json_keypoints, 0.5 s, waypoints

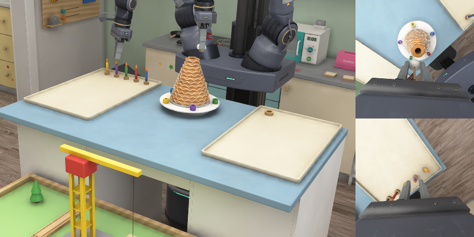R 346 -387 99, 14 -10 -98, -57 -82 0, 22. L 453 58 244, 0 1 -100, -82 -57 0, 30. Base. Camera 2039 865 704, -80 -45 -39, -50 86 5
{"right": {"points": [329.3, -374.4, 217.4, 358.2, -369.2, 99.2, 334.1, -403.9, 99.3]}, "left": {"points": [452.9, 56.9, 363.8, 432.7, 43.4, 243.7, 473.4, 72.0, 243.9]}, "base": [0.0, 0.0, 0.000]}

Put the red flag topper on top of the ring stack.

{"left": {"points": [461.7, 29.2, 346.5, 444.5, 17.1, 226.4, 479.7, 41.7, 226.6]}}
